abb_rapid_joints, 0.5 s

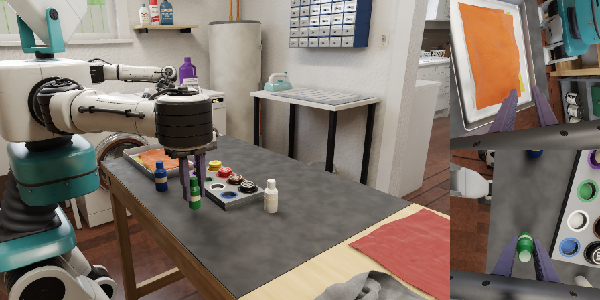R joints 94 73 -96 135 -91 88 -25, 319 -278 60, 0 0 -100, 100 -5 0, 32. L joints 94 39 -98 74 -60 109 -52, 420 236 108, -55 -11 -83, -83 4 55, 32. Torso joints 320. Base. Camera -97 -976 448, 57 76 -31, 79 -61 -3
T_ROB_R: MoveAbsJ [94.3,73.1,-96.0,134.8,-90.6,87.8,-25.5], vmax, fine, tool0;
T_ROB_R: g_MoveTo 31.6;
T_ROB_L: MoveAbsJ [94.3,38.5,-97.8,73.5,-59.9,109.3,-52.0], vmax, fine, tool0;
T_ROB_L: g_MoveTo 32.4;
Set_torso [320.2];
Set_base [0.0,0.0,0.0];

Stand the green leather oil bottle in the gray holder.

T_ROB_R: MoveAbsJ [98.3,59.0,-94.1,124.5,-84.9,90.2,-21.8], vmax, fine, tool0;
T_ROB_R: g_MoveTo 29.1;
T_ROB_L: MoveAbsJ [94.2,38.5,-97.8,73.6,-59.9,109.2,-52.0], vmax, fine, tool0;
Set_base [0.2,0.0,0.0];
